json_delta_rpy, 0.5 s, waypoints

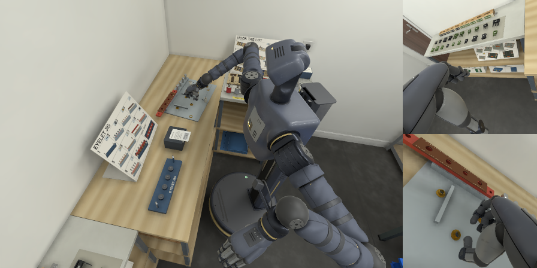R 325 -561 56, 0 0 -100, 80 -60 0, 14, tips 17 26 106, 18 66 107, 6 43 74, -10 40 66, -21 39 59. L 327 442 316, 0 0 -100, -97 -26 0, 96, tips 15 12 123, 21 -106 124, 4 -106 125, -13 -107 122, -28 -104 102. Base. Camera 475 560 990, -13 -64 -76, -98 17 2

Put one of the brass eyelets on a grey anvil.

{"right": {"position": {"x": 1.1, "y": 0.5, "z": -27.9}, "grip": 0.15, "thumb": {"thumb_x": 0.9, "thumb_y": 0.2, "thumb_z": -0.1}, "index": {"index_x": -0.1, "index_y": 1.8, "index_z": -0.1}, "middle": {"middle_x": 0.3, "middle_y": 0.0, "middle_z": 1.0}, "ring": {"ring_x": 0.0, "ring_y": 0.3, "ring_z": 0.6}, "little": {"little_x": 0.0, "little_y": 0.0, "little_z": 0.9}}, "left": {"position": {"x": 0.1, "y": 0.1, "z": -0.1}}}
